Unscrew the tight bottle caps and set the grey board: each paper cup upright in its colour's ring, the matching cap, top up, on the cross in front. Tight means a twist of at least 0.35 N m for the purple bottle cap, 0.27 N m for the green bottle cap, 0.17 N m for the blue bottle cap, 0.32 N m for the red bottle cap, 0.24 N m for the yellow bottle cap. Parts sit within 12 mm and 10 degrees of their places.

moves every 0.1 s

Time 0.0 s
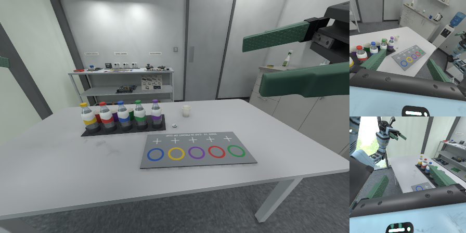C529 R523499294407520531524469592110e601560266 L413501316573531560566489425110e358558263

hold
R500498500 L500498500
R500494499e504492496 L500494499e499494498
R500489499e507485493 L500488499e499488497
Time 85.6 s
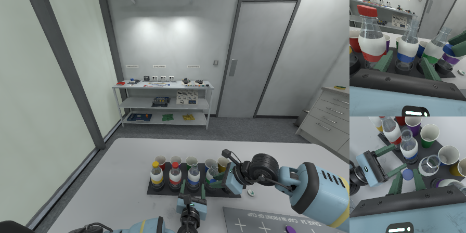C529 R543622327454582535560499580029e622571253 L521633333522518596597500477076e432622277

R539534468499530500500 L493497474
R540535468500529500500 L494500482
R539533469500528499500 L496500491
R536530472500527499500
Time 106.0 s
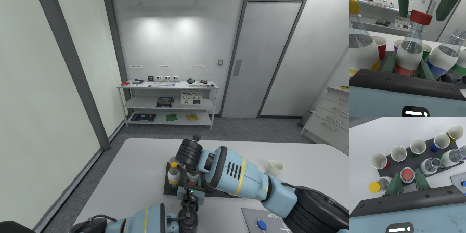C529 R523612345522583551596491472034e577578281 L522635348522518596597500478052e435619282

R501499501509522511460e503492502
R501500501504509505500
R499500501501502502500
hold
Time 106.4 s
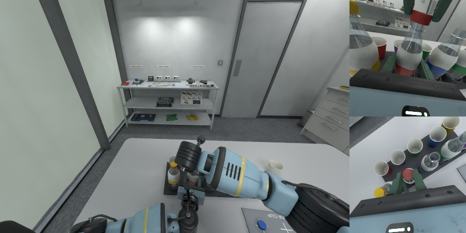C529 R523612345524582552591499459029e578576282 L522635348522517596597501477052e435619282

R499501501500494501500e509493500
R499501501500484501500e521487498
R499501501500473502500
R498501500500465502500
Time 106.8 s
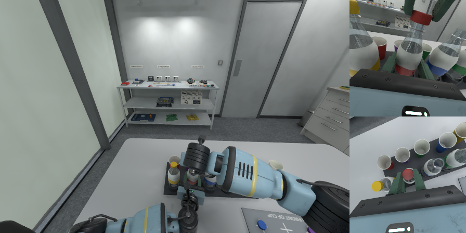C529 R523612346508582557599499487029e585572281 L522635348522518596597501478053e435619282

R497500500500461502500
R496500499500460502500
R496500499499460502500
R496500499499459502500
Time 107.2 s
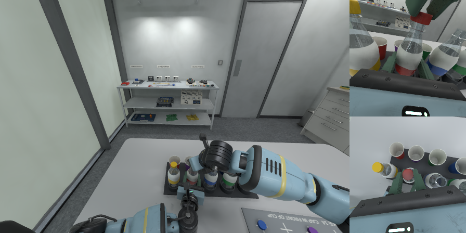C529 R522611346475582551589499545029e598570275 L522635348522517596598500478053e435619282

R496499498499461502500
R496499498500463502500
R496499498499464502500
R496498497499464502500
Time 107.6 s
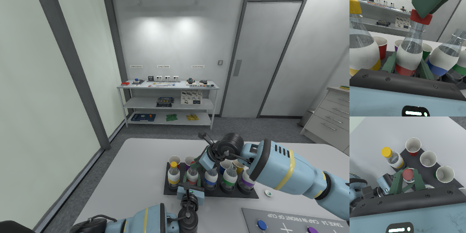C529 R522611345454582534558499581029e602568273 L522635348522517596598500478053e435619282

R496498497499465501500
R496498497499469501500
R497499497499475501500
R498500498499485501500
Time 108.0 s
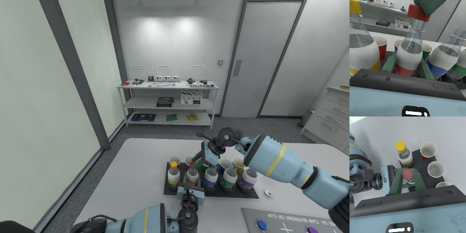C529 R520610344443582509515500599029e597569276 L522635348522517596597500478053e435619282

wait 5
R501501501
hold
hold
hold
L500500500500500500500
hold
hold
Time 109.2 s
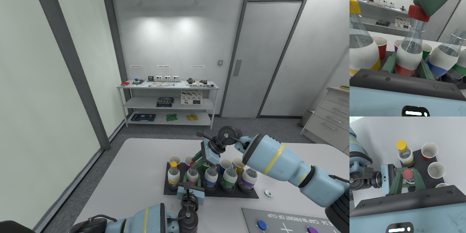C529 R521610344443582507513500599029e596569277 L522635348522518596597500478053e435619282

R500501500500500499500
R502496499 L500500500500500500524
R505486498500502500500
R514482494500507500500 L500500498
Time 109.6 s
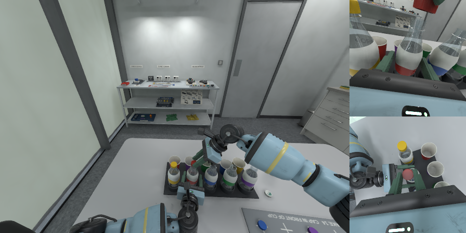C529 R522607344443582509515500599029e597567276 L522635348522518596597500478076e435619282

R530493484500515500500 L499498491
R544507476500522500500 L497497482
R551514472500525501500 L495495474
R552516471500525500500 L494495470
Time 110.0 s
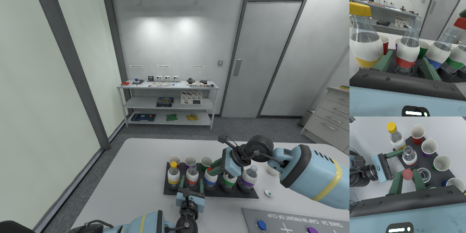C529 R538609335448582524542500591029e616568262 L521634341522518596597500478077e432620279

R552516471499525500500 L493495469
R552516472499526500500 L493495472
R552516473500526500500 L495496479
R554517474500526500500 L497497486
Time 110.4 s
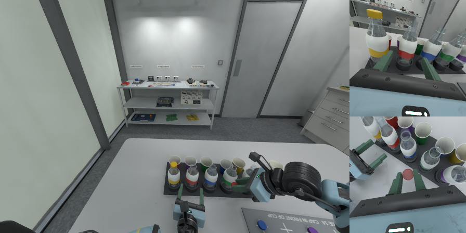C529 R564616321463582544576500565029e631568239 L518632329522518596597500478077e429623274

R555517476500526500500e520493451
R557517477499526500500
R558517479499526499500 L500500500
R559517481500526499500 L500500500
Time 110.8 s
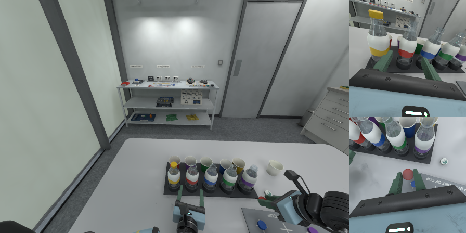C529 R589624312483582555595500531029e638565219 L518632328522518596597500478077e429623273

R559517483500526500500
R560517484500526500500
R561517486500527499500
R563517488500527499500
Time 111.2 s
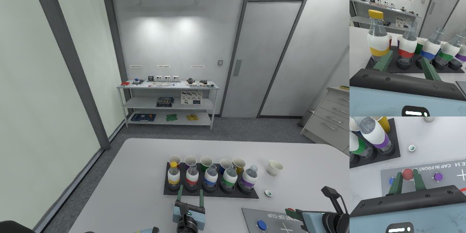C529 R615631305505582557600500492029e640563206 L518632328522518596597500478077e429623273

R562516490500526500500
R562517490500526500500e501495494
R562517490500526499500
R561516490499525499500
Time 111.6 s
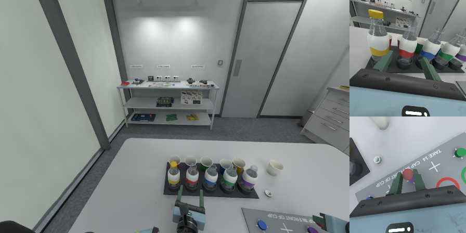C529 R639637301524582553591500459029e640561203 L518631328522518596597500478077e429623273

R559516490499524500500
R551514491500522500500
R538510493500517499500
R524506495500510499500
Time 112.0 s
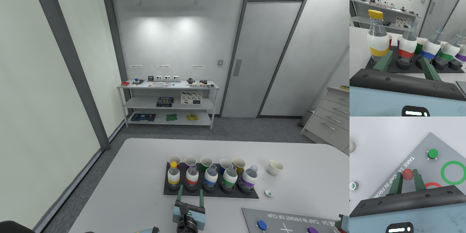C529 R662643297539582542573500431029e640564204 L518631328522518596597500478077e429623273

R511503498
R503500500500501500500
hold
hold
R499500500
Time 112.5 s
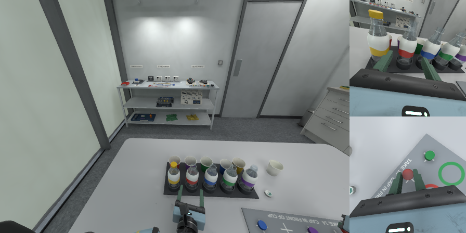C529 R664644296540582541571500430029e640564205 L518631328522518596597500478077e429623273

hold
hold
hold
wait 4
R498512497
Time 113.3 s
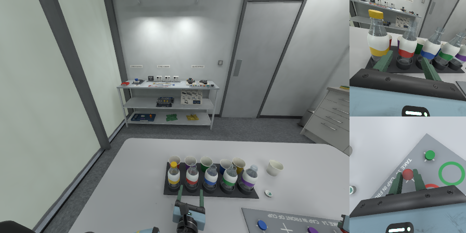C529 R664644296540582541571500430029e640564205 L518631328522518596597500478077e429623273

R497522495
R497524497
R499518499
R499511499
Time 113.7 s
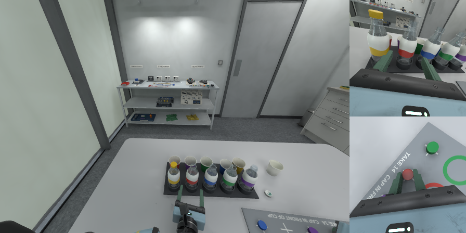C529 R663653295540582541571500430029e639568206 L518631328522518596597500478077e429623273

hold
hold
R500502500499500500515
R499500499
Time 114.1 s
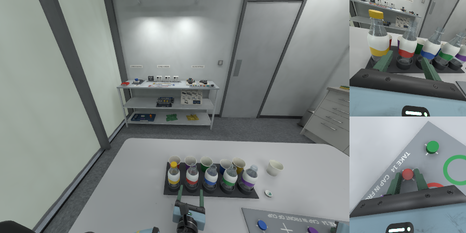C529 R663653295541582541571500430042e639568207 L518631328522518596597500478077e429623273

R496488498
R491474498501501501500
R476467504502504504500
R461467512504507506500
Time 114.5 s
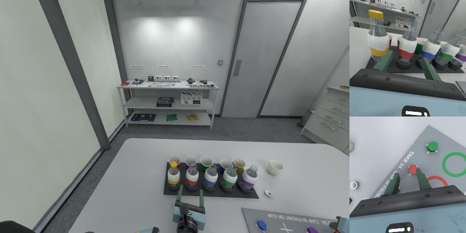C529 R655642296539582541568504427044e640564204 L518631328522518596597500478077e429623274

R452469517504510508500e501495509
R448470519504511509503e500499515
R447470521504511509500
R447471520504510509500
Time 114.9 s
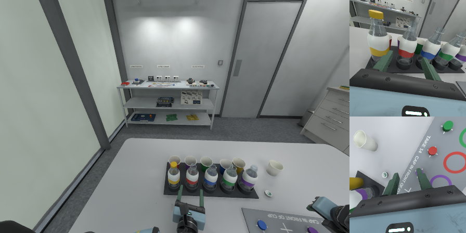C529 R633629304535584541555517418047e639565210 L518632328522518596598500478077e429623273

R448471520504510509500
R447472520504511509500
R447473521503511509500
R446475521502511509500e486509544
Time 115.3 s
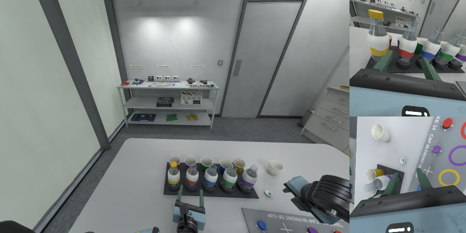C529 R610617313529587540538528412047e636570224 L518632328522518596598500478077e429623273

R445478521500511509500e482508548
R444480521499511509500e477508551
R443483520498512510500e472509551
R442485520497512510500e467507551
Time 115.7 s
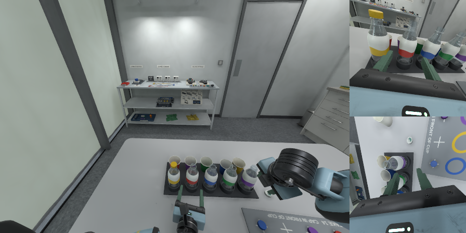C529 R585609322523591534517531406047e627573245 L518632328522518596598500478077e429623273

R441488521496512510500e462506550
R441491521495513510500e458502548
R440494520493513510500e458492545
R440495520492513509500e455490541
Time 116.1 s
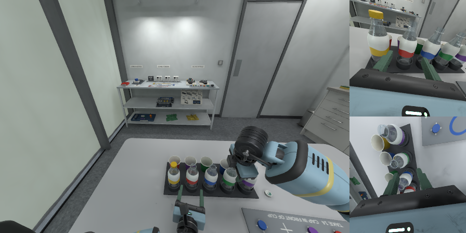C529 R559605331514597522495523403047e609573266 L518632328522518596598500478077e429623273

R441496520492513509500
R440497519491513509500
R442497519491513508500
R444497518492512507500
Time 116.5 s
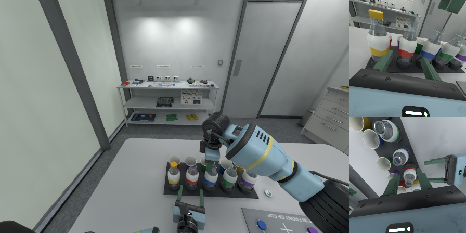C529 R534604339505600506473507404047e586571281 L518632328522518596598500478077e429623273

R456498514493509505500
R470498510495506504500
R485499505498503502500
R496500502
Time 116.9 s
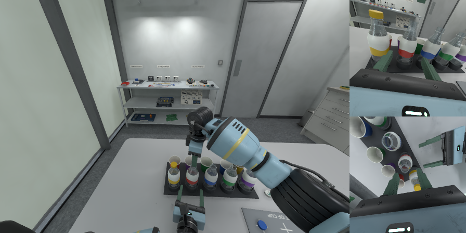C529 R522603342500600499466499406047e571567285 L518632328522518596598500478077e429623273

hold
hold
B500500501
B500500511
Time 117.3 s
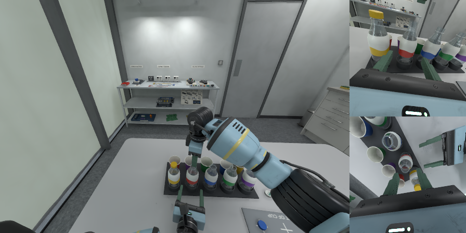C529 R523604343500600500466500406047e571568285 L518632328522518596597500478077e429623274

B500501529
B499501545
B499501551
B499501546
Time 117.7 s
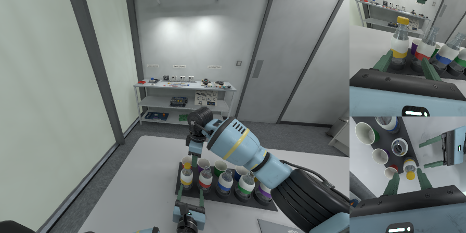C529 R523604342500600500466500406047e573568284 L518632328522518596597500478077e430623275

B499501532
hold
hold
hold
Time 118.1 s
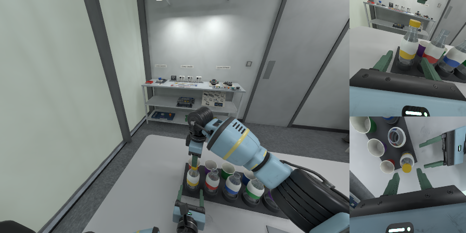C529 R523604343500600500466500406047e571567285 L518632328522518596597500478077e429623273

hold
hold
L499498502500506500500
L499496505500513500500
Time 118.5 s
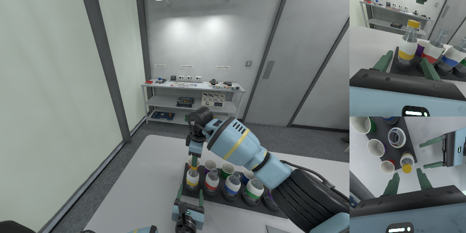C529 R523604343500600500466500406047e571568285 L518631329528518594596500472077e427623274

L497495509500520500500
L495496512499526500500
L494497514499530499500
L493499514500532499500
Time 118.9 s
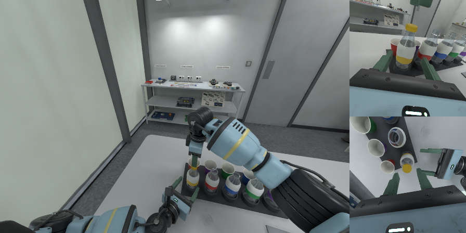C529 R523604342500600500466500406047e571568285 L516629333562517577578500437077e409612283

L491500514500532500500
L490501514500531500500e468467514
L491501512499527499500
L492503510499524500500
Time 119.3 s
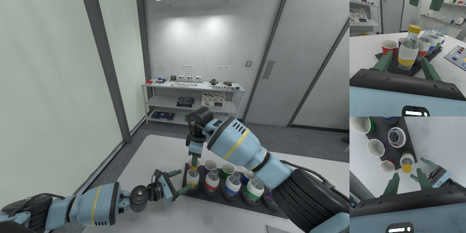C529 R523604342500600500466500406047e571568285 L512629339588517544545500411077e395600289

L492505508499522501500
L490506509499523501500e508513492
L489505510500526500500e512501509
L488502511500527499500e517492522
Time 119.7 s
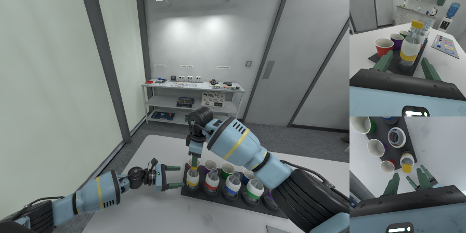C529 R523604343500600500466500406047e571568286 L508631343597518516516500401077e397604286

L488503511500527499500
L489502509500524500500
L491502506500518500500
L494502503500511500500
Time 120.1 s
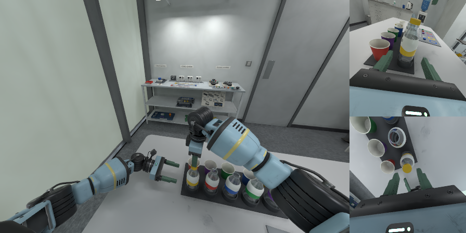C529 R523604342500600500466500406047e571568285 L504632347597517483482500402077e408600296

L497502501500505500500
hold
hold
hold
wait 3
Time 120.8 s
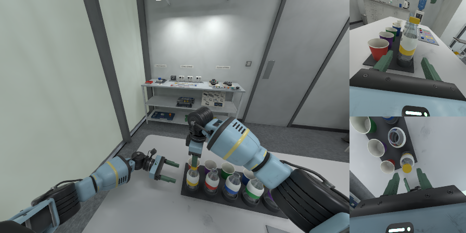C529 R523604342500600500466500406047e571568285 L503632347596517478478500402077e410600298

R500505501 L511501498
R501510501 L523502495
R501515501 L531503494
R501516501 L532503494500500501496
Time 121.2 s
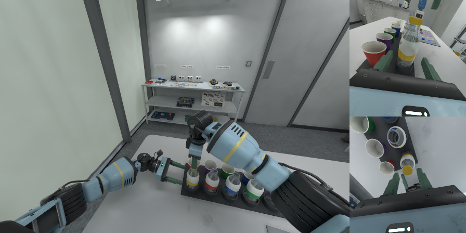C529 R523608343500600500466500406047e571569285 L513633345596517478478500402075e415601298

R500515501 L530504494
R500513500 L526504494
R500511500 L523504495
R500510500 L519503495500500500482
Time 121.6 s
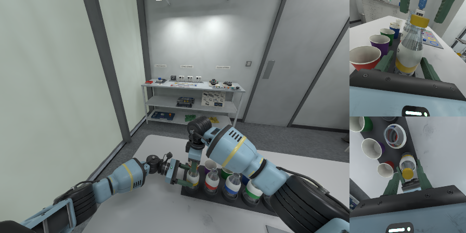C529 R523613343500600500466500406047e571572284 L523635343596518478478500402073e422603299

L511502497
hold
hold
L500501500500500500494
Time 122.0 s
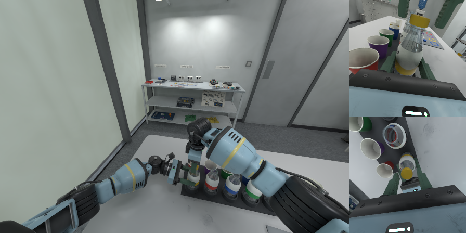C529 R523615343500600500466500406047e571573284 L526635343596517478478500402056e424603299

hold
R501500500500500500460 L500501500500500500492
R500500500500500500460
R500500500500500500462
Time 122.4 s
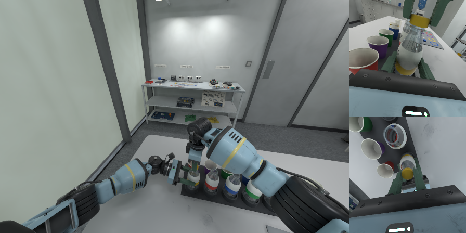C529 R523615343500600500466500406030e571573284 L525635343596517478478500403054e424603299

hold
R500500500500498500500
R500500500500486501500
R499500500500471501500
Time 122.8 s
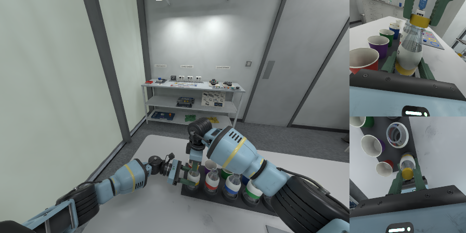C529 R523615343500600500479500402029e571572284 L526635343596517479479500402054e424604299

R499500500500456500500
R499500500500447500500
R500500500499443501500 L501501500
R500500500499443501500
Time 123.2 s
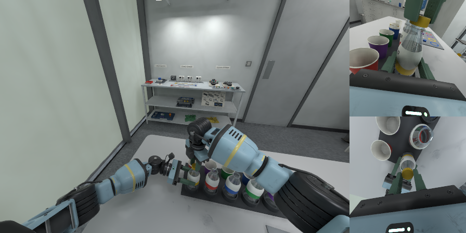C529 R523614343500600500553500415029e573569285 L525635343596517478478500402054e424604299

R500500499499443501500
R500500499499443501500
R500500500499443500500
R499500500499444500500
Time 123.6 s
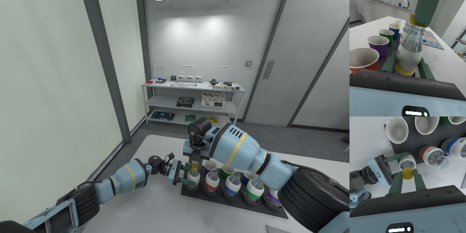C529 R523614343500600501599500483029e574566285 L525635343596517478478500402054e424604299

R499500500499443500500
R500500499499443501500
R500500499499443501500
R500500500499443500500
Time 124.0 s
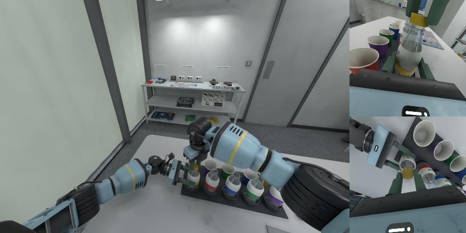C529 R523614343500600501577499563029e575564286 L525635343596517478478500403054e424604299

R499500500499443500500
R499500499499443501500
R500500499499443501500
R500501499499444501500
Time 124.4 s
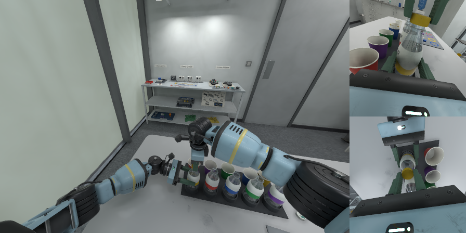C529 R523614343500600501504499600029e575561286 L525635343596517478478500403054e424604299

R499501499499444500500
R499501499499443500500
R499501499498443500500
R500501499498442500500
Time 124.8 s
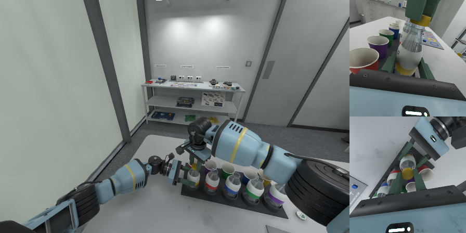C529 R523614343500600501428499570029e575560286 L525635343596517478478500403054e424604299

R500501499499443500500
R500501499499443500500
R500501499498443500500
R500501499498444500500
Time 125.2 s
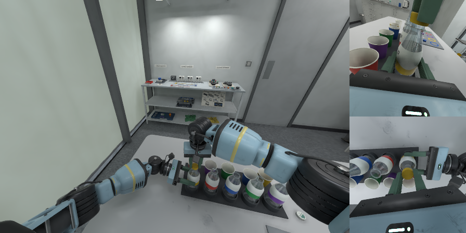C529 R523614344500600501400500492029e576558286 L525635343596517478478500403054e424604299

R500501499499452500500
R500501499499463500511
R500501499499479499500
R501501500500493499500
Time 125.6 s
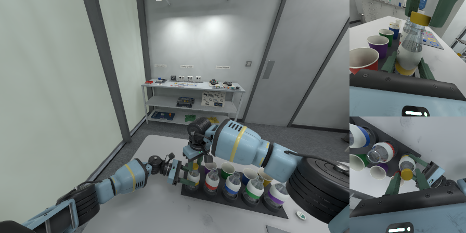C529 R523614343500600500414500450040e575557286 L525635343596517478478500403054e424603299

hold
R501500501500503500500
R500500500500515500500
R500500500500529500500
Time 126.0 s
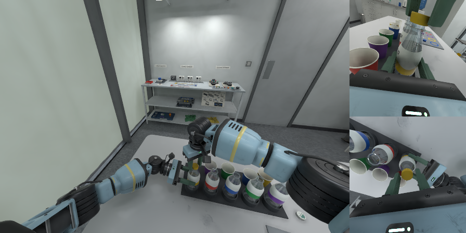C529 R523614343500600500407500463040e575557286 L526635343596517478478500403054e424603299

R501500500500543500500e500506499
R501500500500554500500
R500500500500558500500
R500500501500558499500
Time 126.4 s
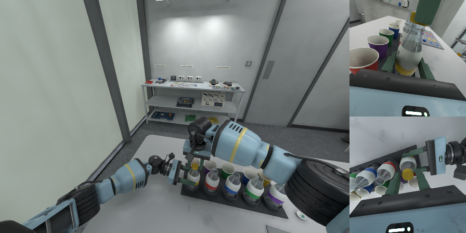C529 R523614343500600500408500540040e575560286 L526635343596517478478500403054e424603299

R500500500500559499500
R500500500501559500500
R500501500501559500500
R500500500500558500500
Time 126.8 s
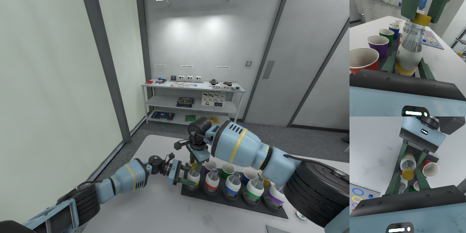C529 R523614343500600500462500592040e575561286 L526635343596517478478500403054e424603299

R500500500500558500500
R500500501500559499500
R500501500500559499500
R500500500501559500500
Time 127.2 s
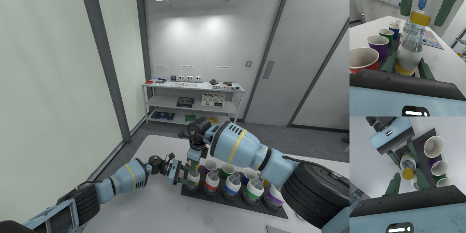C529 R523614343500600500555500583040e574562286 L526635343596517478478500403054e424603299

R500500500501559500500
R501500500500558500500
R500501500500558500500e497509499
R500501500500559499500
